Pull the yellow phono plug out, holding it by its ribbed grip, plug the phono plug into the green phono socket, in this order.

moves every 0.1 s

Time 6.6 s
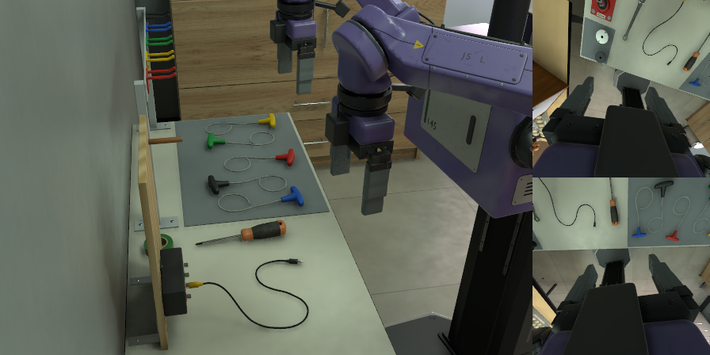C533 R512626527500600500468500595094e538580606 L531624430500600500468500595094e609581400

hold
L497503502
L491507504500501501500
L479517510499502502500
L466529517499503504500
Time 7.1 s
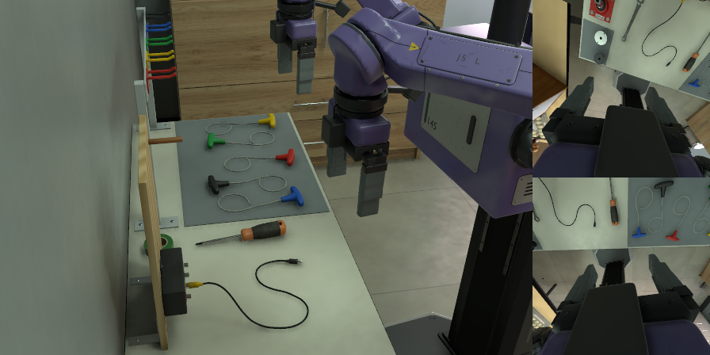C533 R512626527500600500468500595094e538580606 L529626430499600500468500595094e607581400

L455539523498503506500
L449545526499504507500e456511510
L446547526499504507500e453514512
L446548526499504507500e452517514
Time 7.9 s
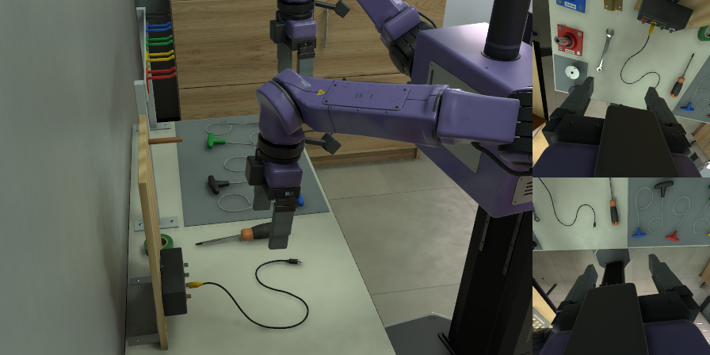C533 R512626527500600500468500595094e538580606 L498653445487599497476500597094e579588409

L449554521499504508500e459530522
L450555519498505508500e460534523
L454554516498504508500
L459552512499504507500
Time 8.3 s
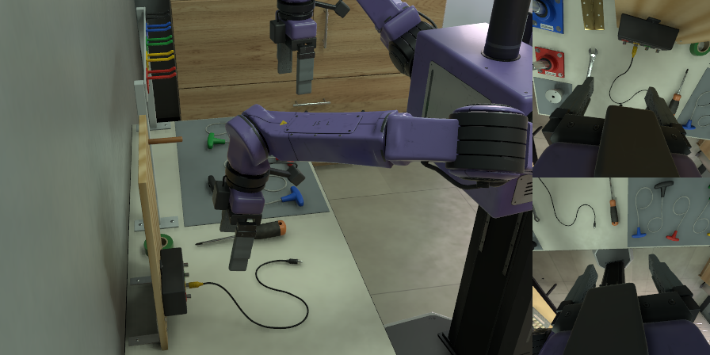C533 R512626527500600500468500595094e538580606 L483670451480598496480500598094e567598416

L468544508499503506500
L478534504
L487521501
L494511500500501502500
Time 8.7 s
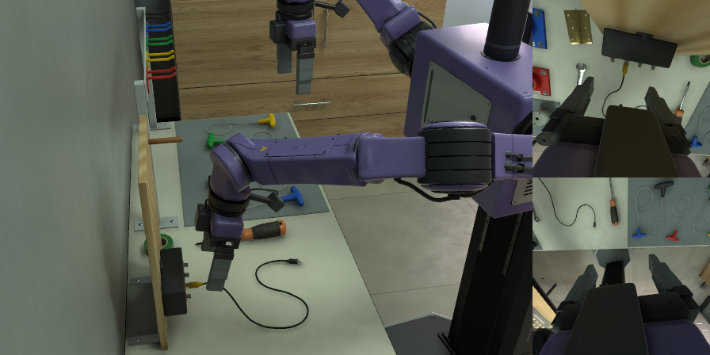C533 R512626527500600500468500595094e538580606 L474682453476597496482500598094e561605421

hold
L499501500
L500500500500500501500
hold
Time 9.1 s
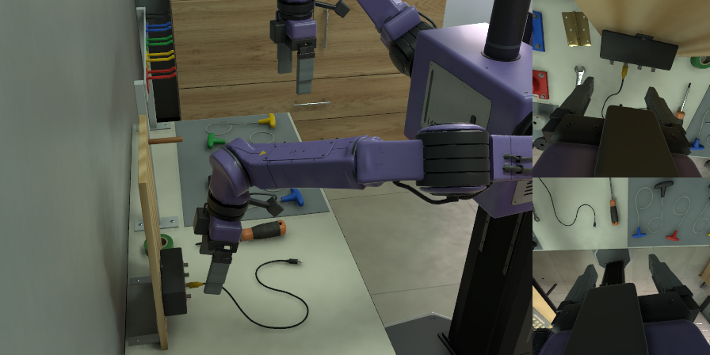C533 R512626527500600500468500595094e538580606 L473683453475597496483500599094e560606421

hold
L499501500500500500460
L496506501500500500460
L492513501500500500460
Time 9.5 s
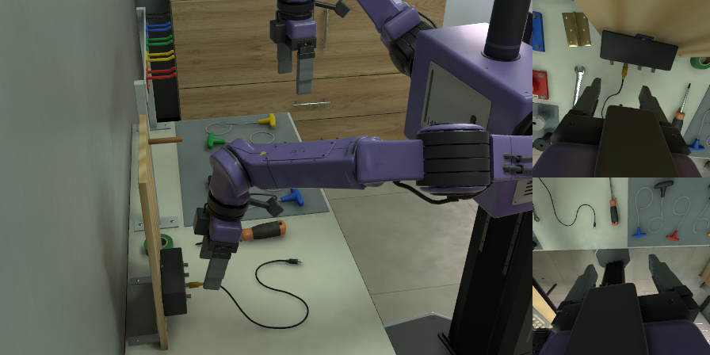C533 R512626527500600500468500595094e538580606 L473684453475597496483500599056e560606421

L488519501500500500467e491516509
L487522501e490520509
L488520500
L491516500
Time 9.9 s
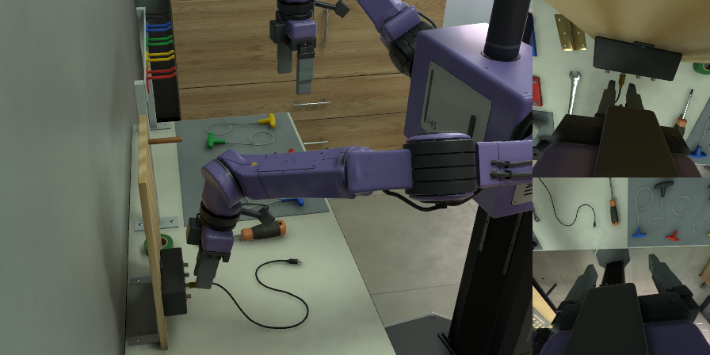C533 R512626527500600500468500595094e538580606 L470690453475597496483500599023e557611424

L494510499
hold
hold
L500501500
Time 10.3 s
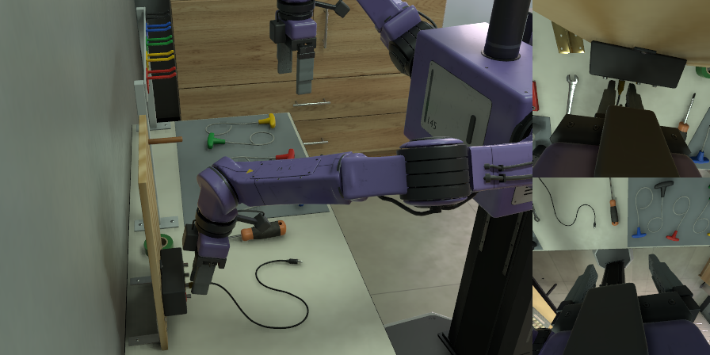C533 R512626527500600500468500595094e537580606 L468692453475597496483500599023e556613425

hold
L500501500500499500478
hold
hold
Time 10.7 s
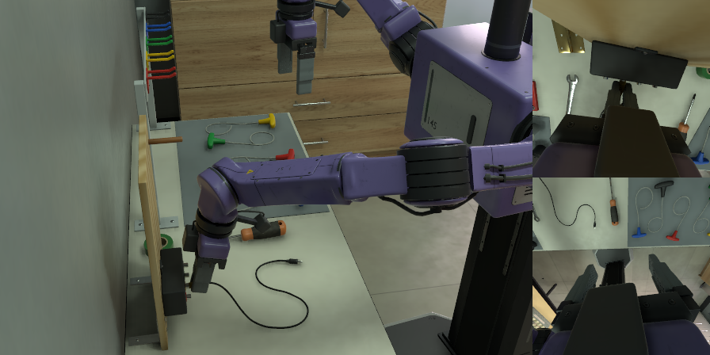C533 R512626527500600500468500595094e537580606 L468692453475597495482500598010e556613425

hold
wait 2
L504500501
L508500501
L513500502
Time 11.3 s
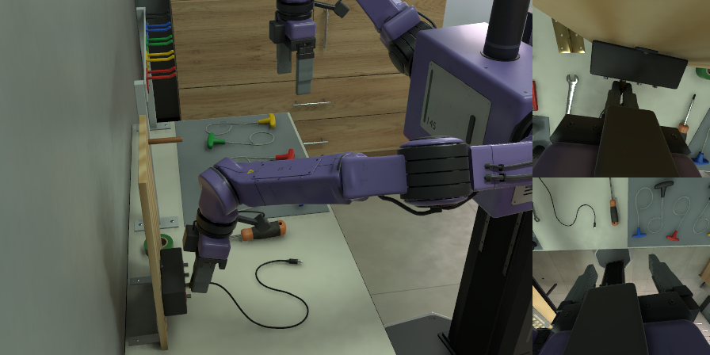C533 R512626527500600500468500595094e537580606 L468692453474596495482500598010e556613425

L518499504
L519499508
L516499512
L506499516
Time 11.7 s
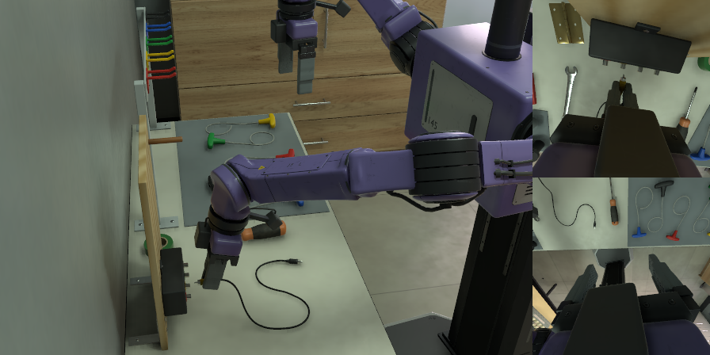C533 R513625527499600500468500595094e537580606 L473692455474597495482500598010e558610423

L498501519
L495501517
L495500513e496505508
L496499507
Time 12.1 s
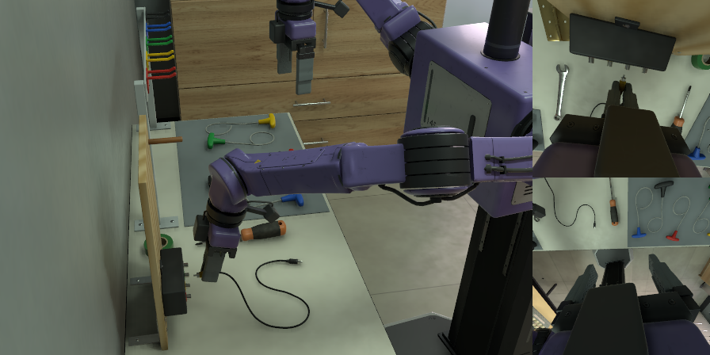C533 R512626527500600500468500595094e537580606 L472692460475597495482500598010e556610427

hold
hold
hold
hold
hold
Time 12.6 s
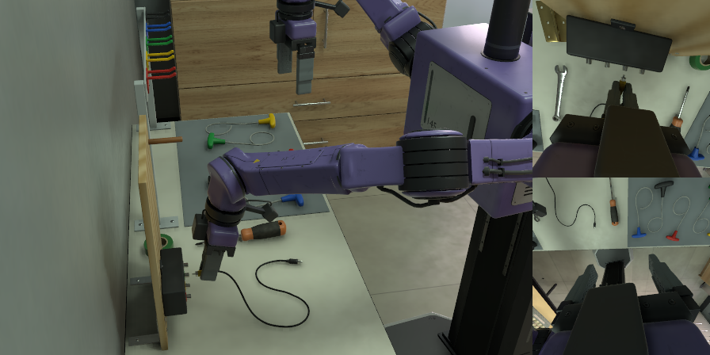C533 R512626527500600500468500595094e538580606 L471692460475597495482500598010e556611427

L498500499
L494500499
L491500498
L489500499
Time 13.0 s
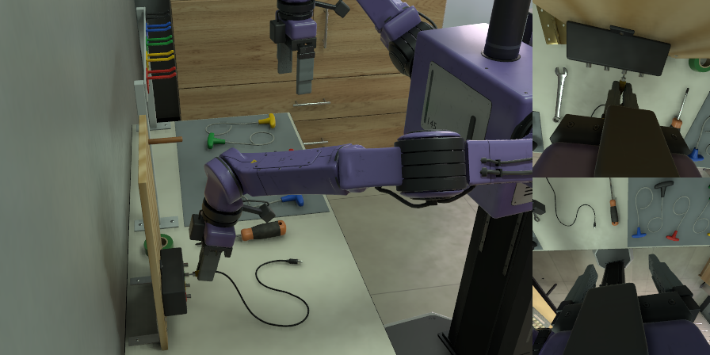C533 R512626527500600500468500595094e538580606 L470692460475597495482500598010e555612428

L488500498
L488500498
L487500498
L486500498
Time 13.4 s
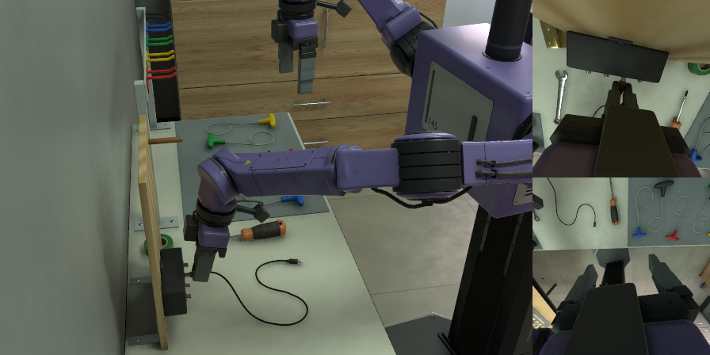C533 R513625527499600500468500595094e538580606 L468692460476597495482500598010e554614430

hold
hold
hold
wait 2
L497500499
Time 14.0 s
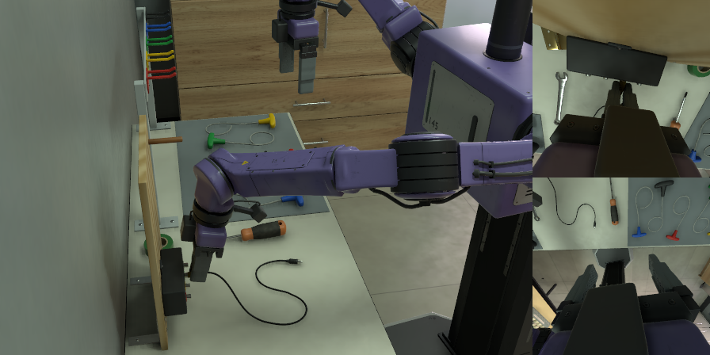C533 R513625527499600500468500595094e538580606 L467692459476597495482500598010e554615432

L502500500
L504500501
hold
hold
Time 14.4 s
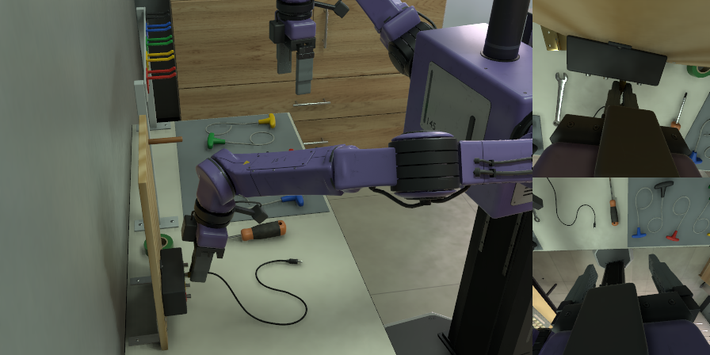C533 R512626527500600500468500595094e538580606 L467692459474597495482500598010e554613430

hold
hold
L502500501500501500519
L501500501
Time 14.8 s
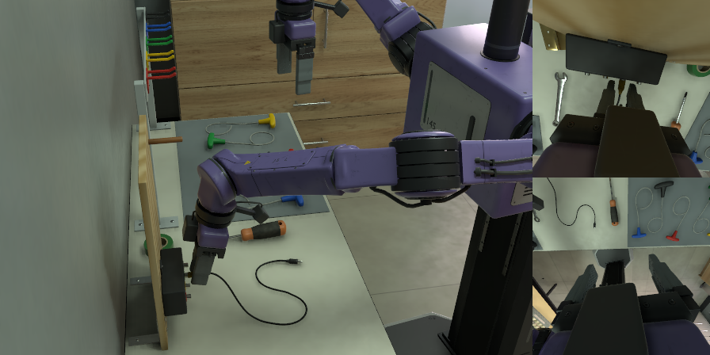C533 R512626527500600500468500595094e538580606 L467693460474597495483500598029e554613430

L500499500
hold
hold
hold
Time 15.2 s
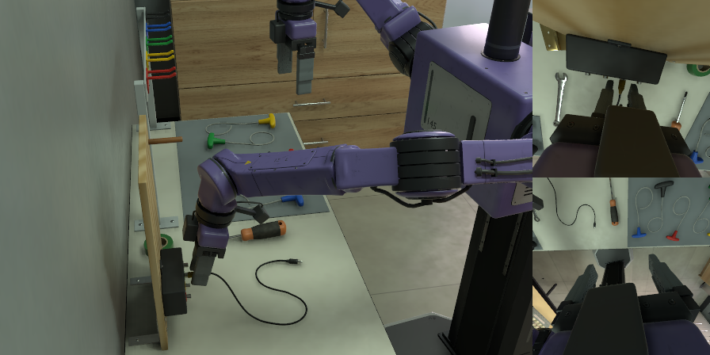C533 R512626527500600500468500595094e538580606 L467692460474597495483500599029e554613430

hold
L514483502
L528467504e516470480
L540451506e524457474
L544448507e527457475
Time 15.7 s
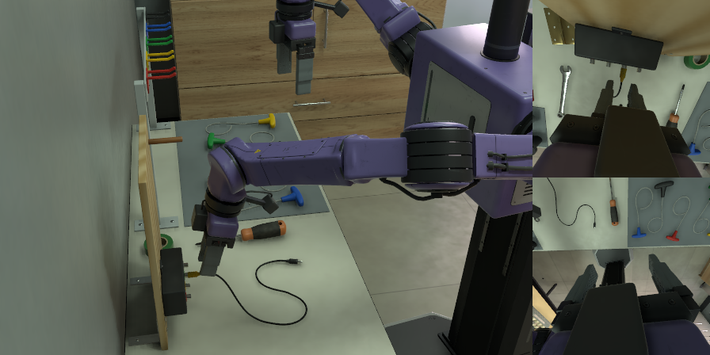C533 R512626527500600500468500595094e538580606 L473685461474596495483500599029e558606425

L534461506
L520477503
L508492501
L502498500
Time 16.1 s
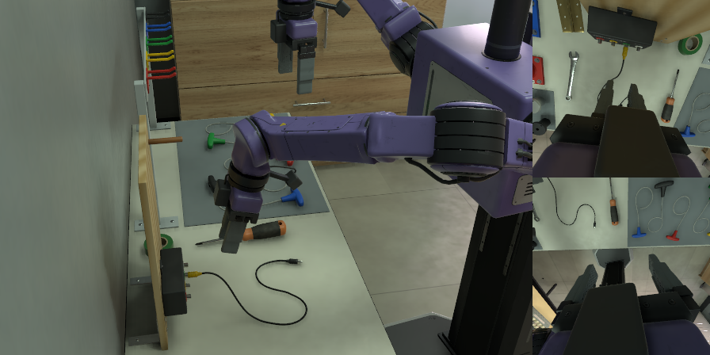C533 R512626527500600500468500595094e538580606 L481675462474596495483500599029e563598421

hold
hold
hold
hold
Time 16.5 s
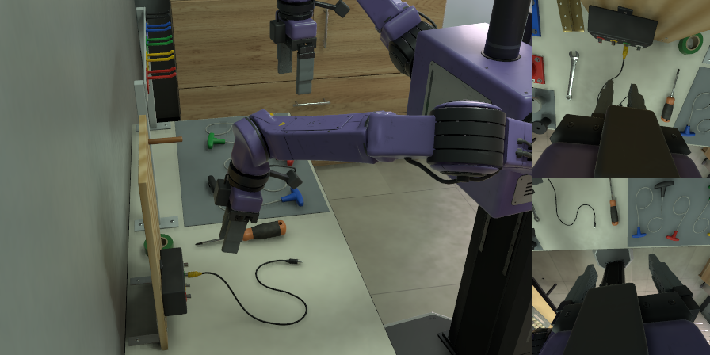C533 R512626527500600500468500595094e538580606 L482675462474596495483500599029e563598421

hold
hold
hold
hold
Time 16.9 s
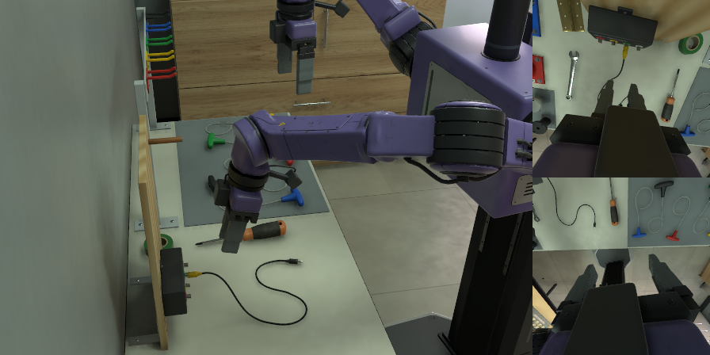C533 R512626527500600500468500595094e538580606 L482675462474597495483500599029e563598421

hold
hold
hold
hold
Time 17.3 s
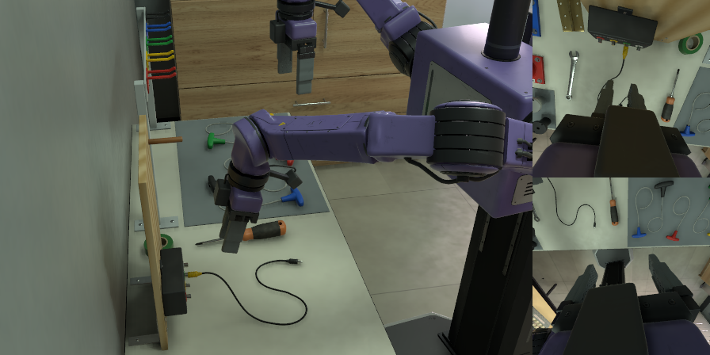C533 R512626527500600500468500595094e538580606 L482675462474597495483500599029e563598421

done
